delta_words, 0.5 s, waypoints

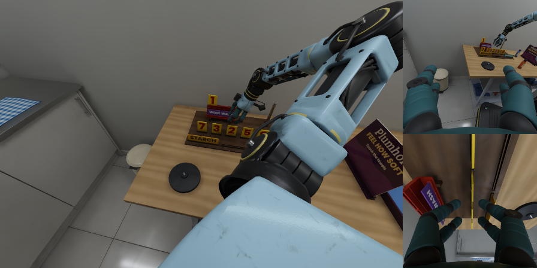R 158 467 545, -35 93 8, -20 1 -98, 30, tips 19 -23 131, 19 23 131, -19 23 131, -19 -23 131. L -479 312 -54, 40 26 88, 91 -18 -36, 112, tips 19 66 131, 19 -66 131, -19 -66 131, -19 66 131. Base. Head -54 47. Camera 1426, 0 73 68, 100 0 0

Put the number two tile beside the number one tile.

R right 5 down 22 near 9 tipnear 1 tipright 1 open 1t500500500i500501500r500501500 B500500500 E505500
